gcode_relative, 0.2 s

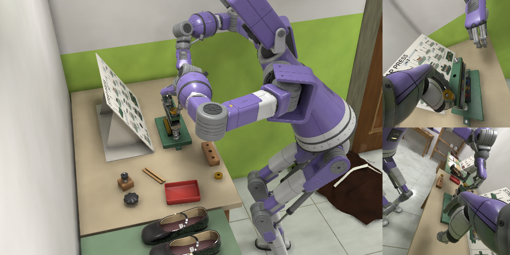R 420 -220 143, 0 0 -100, 0 100 0, 49, tips 15 15 124, 24 79 126, 7 79 126, -10 40 66. L 464 25 165, 0 1 -100, -76 65 1, 23, tips 15 -26 124, 24 -63 125, 7 -65 125, -10 -43 56. Base. Camera 335 1490 1155, 4 -80 -59, -100 -2 -3

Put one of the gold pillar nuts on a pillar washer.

T2 G91 G1 X-0.5 Y-0.1 Z-0.1 A0.0 B0.1 C-20.1 S8.2
